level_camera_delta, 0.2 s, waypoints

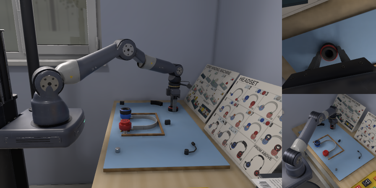R 194 377 1138, 0 100 0, 5 0 -100, 54. Base. Camera 409, 0 25 97, 100 -1 0

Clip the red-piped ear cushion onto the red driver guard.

R499499500500500500497 B500500500
